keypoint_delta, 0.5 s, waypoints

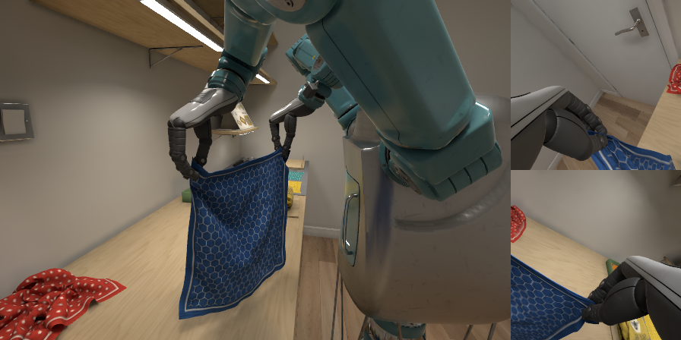R 69 96 641, -3 100 3, -75 -4 66, 0, tips 15 39 126, 20 51 126, 3 49 126. L -102 95 409, -3 100 -1, 59 2 80, 0, tips 15 -42 123, 21 -55 125, 4 -52 124. Base. Camera 1220, 0 22 98, 100 -1 0

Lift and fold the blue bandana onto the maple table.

R502499497500501499500501499t502519493i499488495m501495498 L505500494503500503498500495t502492497i500507498m500501499
